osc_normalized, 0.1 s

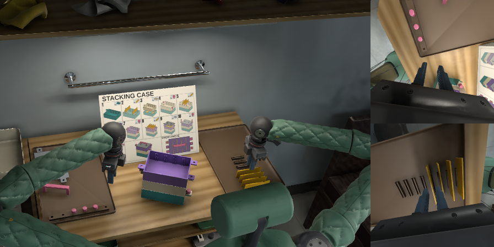R 615 -308 71, 0 0 -100, -100 -3 0, 18. L 593 285 142, -2 1 -100, 90 -44 -2, 27. Camera -627 538 1455, 71 -30 -64, -30 -95 11

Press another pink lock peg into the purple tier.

[0.000, 0.000, 0.000, 0.000, 0.000, 0.000, 0.68, -0.053, 0.108, -0.106, -0.004, -0.004, 0.001, 0.47]
